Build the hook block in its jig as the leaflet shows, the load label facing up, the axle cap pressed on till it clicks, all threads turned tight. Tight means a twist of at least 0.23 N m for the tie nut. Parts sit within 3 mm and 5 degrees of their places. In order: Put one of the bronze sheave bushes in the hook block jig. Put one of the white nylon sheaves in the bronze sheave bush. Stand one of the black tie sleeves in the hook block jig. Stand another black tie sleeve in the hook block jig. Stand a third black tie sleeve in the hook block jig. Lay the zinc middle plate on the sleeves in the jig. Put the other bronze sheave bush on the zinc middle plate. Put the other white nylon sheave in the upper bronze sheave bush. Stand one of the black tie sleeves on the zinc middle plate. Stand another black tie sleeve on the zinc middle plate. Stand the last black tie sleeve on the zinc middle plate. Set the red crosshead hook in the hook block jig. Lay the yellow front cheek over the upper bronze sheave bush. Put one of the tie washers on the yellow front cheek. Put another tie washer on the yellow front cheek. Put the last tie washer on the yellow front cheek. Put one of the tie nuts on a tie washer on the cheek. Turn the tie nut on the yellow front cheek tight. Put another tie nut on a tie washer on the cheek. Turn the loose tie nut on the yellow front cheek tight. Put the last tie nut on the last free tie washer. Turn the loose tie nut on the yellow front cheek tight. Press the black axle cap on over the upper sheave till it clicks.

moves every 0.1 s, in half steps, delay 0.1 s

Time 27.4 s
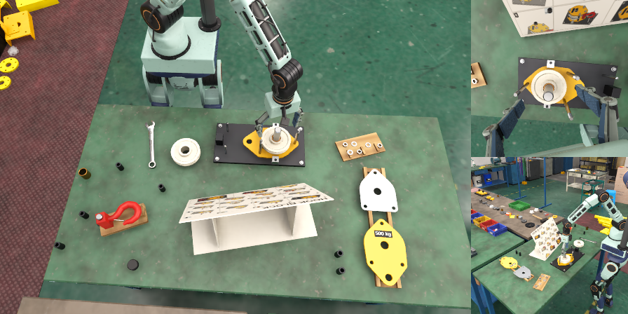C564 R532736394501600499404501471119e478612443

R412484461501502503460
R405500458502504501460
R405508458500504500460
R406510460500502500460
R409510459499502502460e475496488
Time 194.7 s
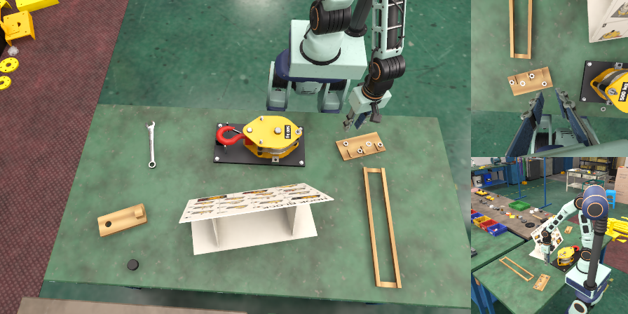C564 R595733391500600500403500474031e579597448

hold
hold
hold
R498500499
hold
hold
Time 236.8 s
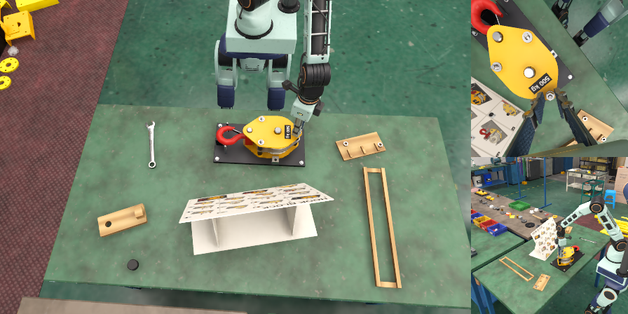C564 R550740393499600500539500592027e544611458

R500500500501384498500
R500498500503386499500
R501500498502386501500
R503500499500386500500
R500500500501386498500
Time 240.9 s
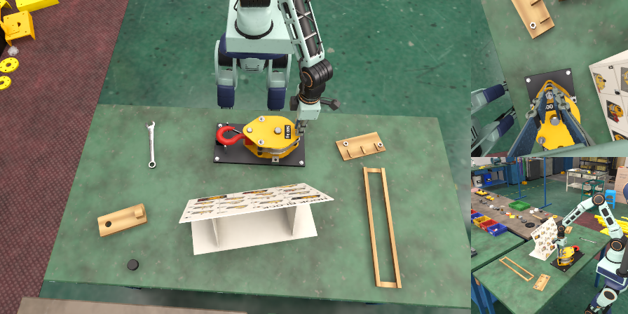C564 R551740393500600500490500401016e518611450

R497502501500616500500
R497502501499616502500
R497502501499614502500
R497502501499616502500
R497502501499616502500
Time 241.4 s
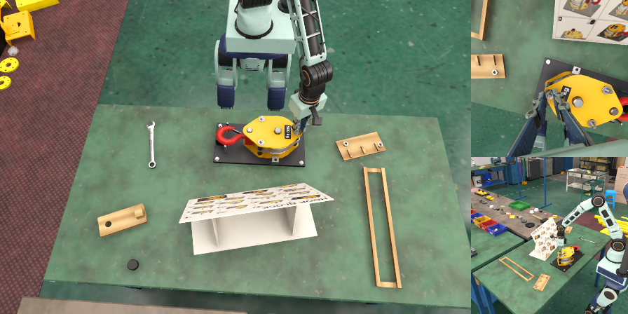C564 R551740393500600500403500474016e528609453

R497502501500614500500
R497502501500616500500
R496502503499616502500
R496502503499616502500
R496502503499614502500
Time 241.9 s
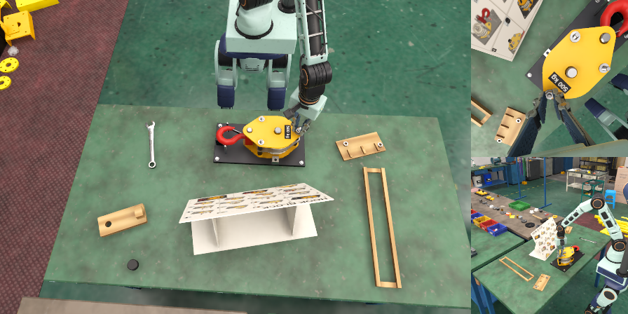C564 R551740393500600500425500566016e534609455

R495502502502614501500
R495502502500614500500
R495502502499614502500
R495502502501614503500
R495502502501616503500
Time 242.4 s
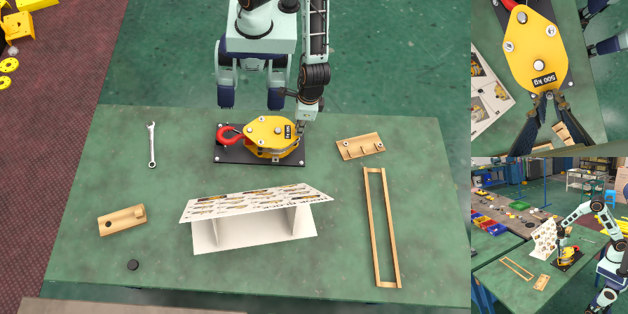C564 R551740393500600500523500597016e542610458

R495502502501588503510
R495502502501542503500
R496502500501512503500
hold
R502500501500472500500
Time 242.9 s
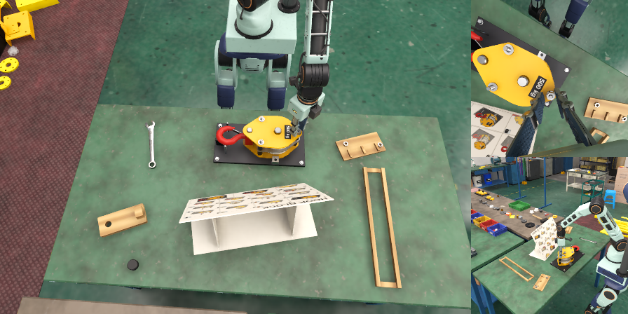C564 R550740393500600500576500564027e548612459

R502500501500426500500
R500500500500396500500
R500500500500384500500
R500500500500386500500
R500500500502384501500
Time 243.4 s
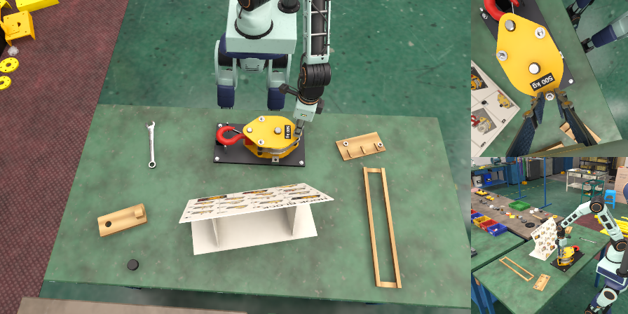C564 R551740393499600500518500598027e542611458

R500500500503384499500
R500500500501386498500
R500498500501384498500
R500498500502386501500
R501500498500388500500
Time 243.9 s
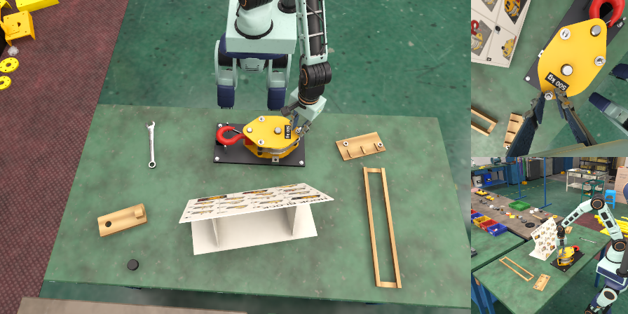C564 R551740393499600500414499551027e532610455

R500502500501388498500
R500500500502386501500
R500500500500386500500
R502500501501384498500
R500500500502384501500
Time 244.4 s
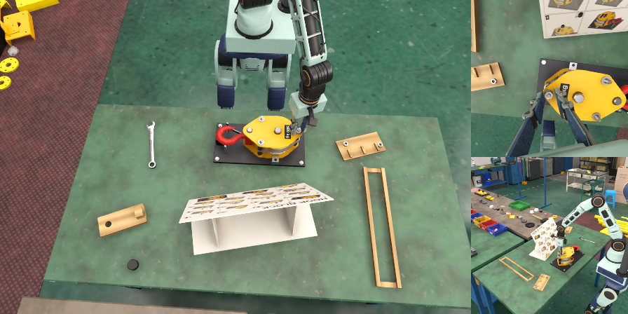C564 R551740393499600500409499458027e526610453

R501500498502386501500
R502500501500384500500
R500500500501386498500
R500500500502386501500
R501500498500384500500
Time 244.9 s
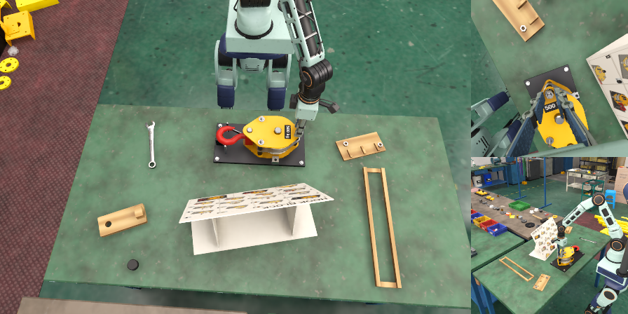C564 R551740393499600500495500400027e518611450

R500500500501384498500
R499500502502386501500
R500500500500384500500
R503500499500412500500
R500500500500456500500
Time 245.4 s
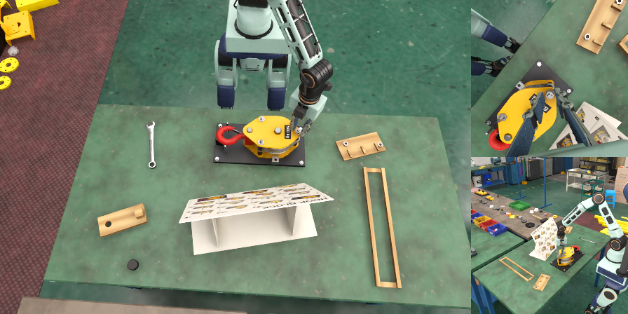C564 R551740393499600500586500450027e509613446

hold
hold
hold
R500500500500502500481
hold
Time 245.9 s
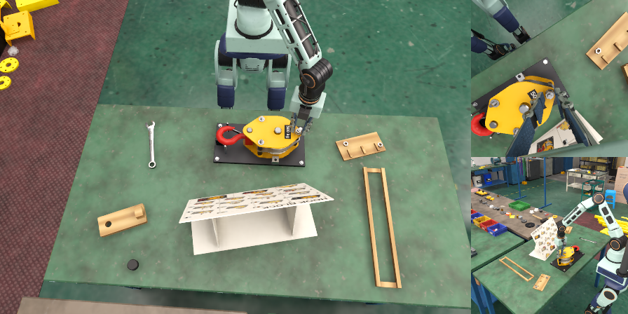C564 R551740393499600500594500467026e507614445

hold
hold
hold
hold
R500500500500524500500
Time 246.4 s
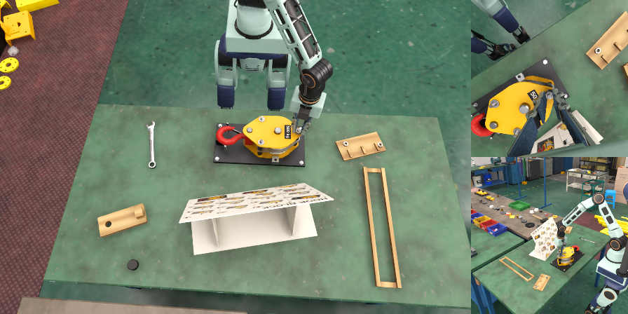C564 R551740393499600500594500467016e507614445

R499500502500568500500
R497500501500600500500
R497500501500608500500
R497500501500610500500
R497500501500610500500
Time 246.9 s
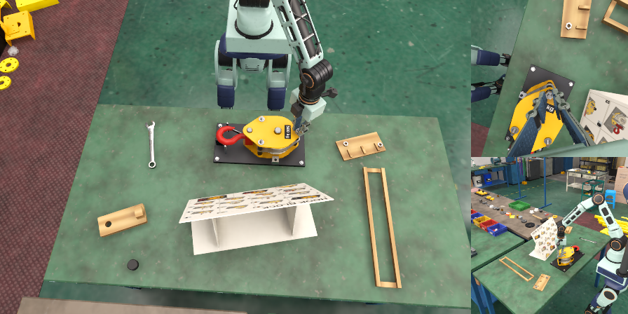C564 R551740393500600500547500412016e513612447

R497500501499610502500
R497500501499608502500
R497500501499610502500
R497500501499610502500
R497500501499610502500
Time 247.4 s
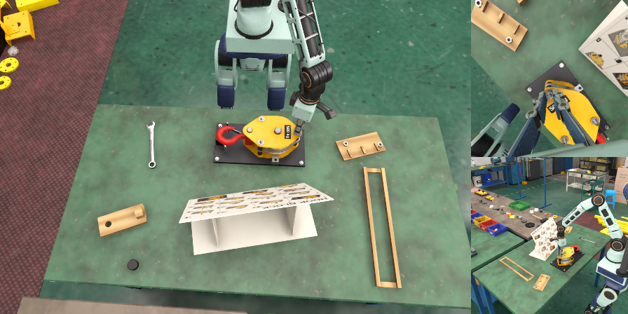C564 R551740393500600500447500415016e521610450

R497500501499610502500
R497500501499608502500
R497500501499610502500
R497500501499606502500
R497500501499608502500
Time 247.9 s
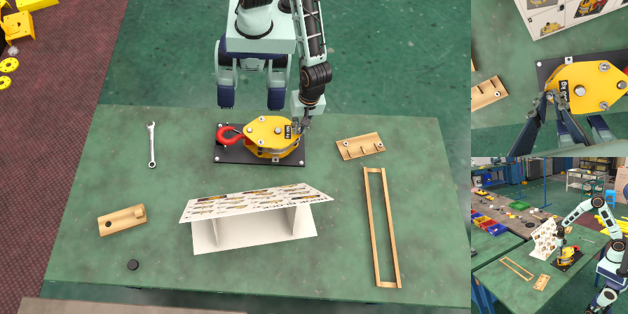C564 R551740393500600500401500513016e530610454

R497500501499610502500
R497502501499608502500
R496502503499608502500
R496502503501608503500
R495502502501608503500
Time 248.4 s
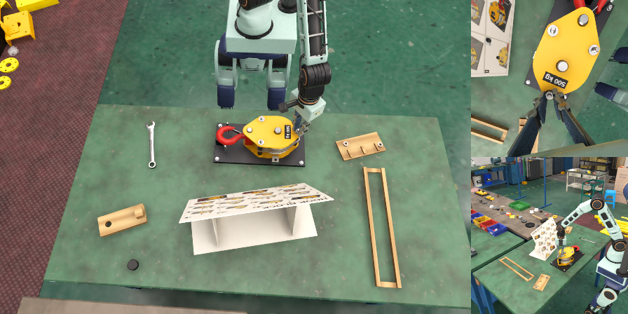C564 R551740393500600500451500587016e536610456

R495502502501610503500
R495502502501600503500
R495502502501584503500
R495502502501572503500
R495502502501568503500
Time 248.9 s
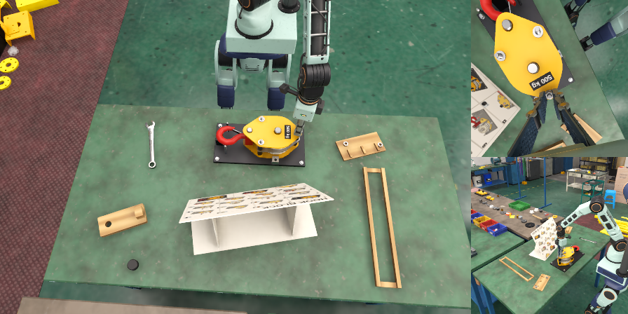C564 R551740393500600500537500593016e543611458

R495502502501568503500
R495502502499570502500
R496502500499556502500
R496502500501530503500
hold
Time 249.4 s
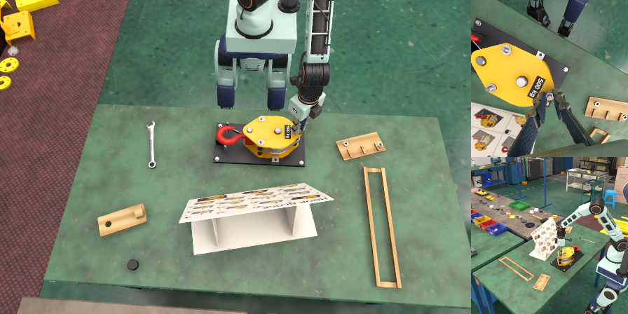C564 R551740394500600500579500561017e548612460

R496502498500504500500
hold
hold
R496502498500504500510
R496502498500502500508
hold
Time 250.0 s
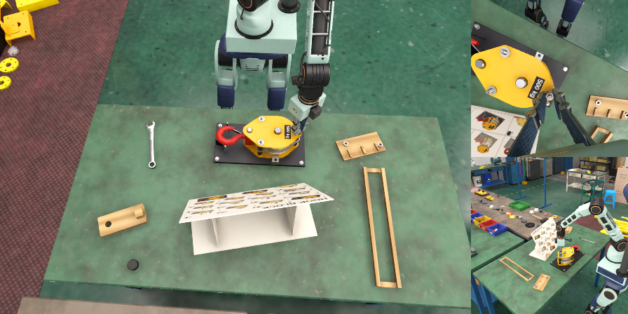C564 R551740393500600500580500560021e548612460

hold
R506486501
R513460500500496500500
R540454499500488500500
R578474500500478500500
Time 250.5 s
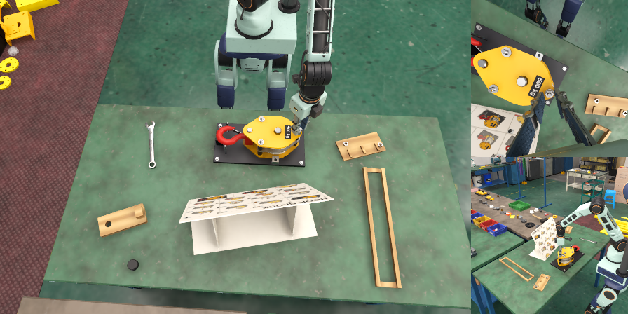C564 R553735393500600500579500561026e548610463

R603498499499468502504
R611512500500462500500
R608518501500460500500
R607522499498456499500
R609524499499454497500
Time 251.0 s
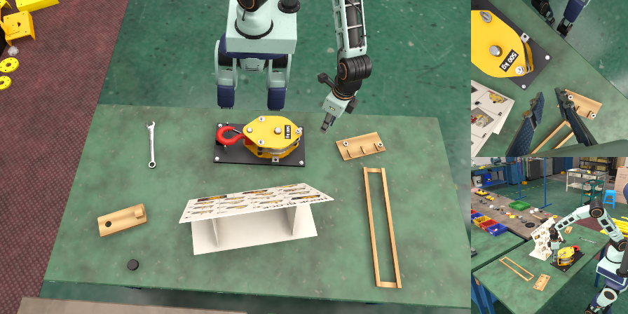C564 R581736393499600500555501584030e559617461

R606524500501454498500
R609524499501452498500
R609526499499452497500
R609528499499456497500
R606528500499460497500
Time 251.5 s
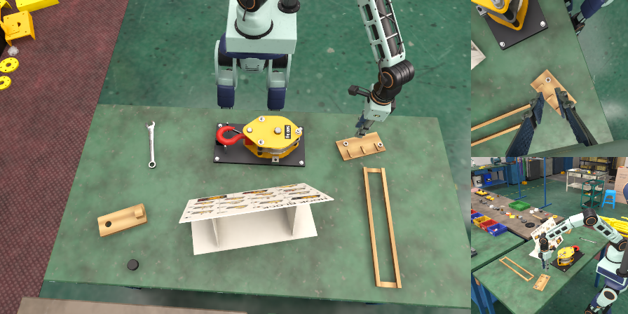C564 R608742393499600500517500599030e568627457

R601538498499462497500
R594550499499466497500
R570558498499476497500
R534556499499486497500
R509540500
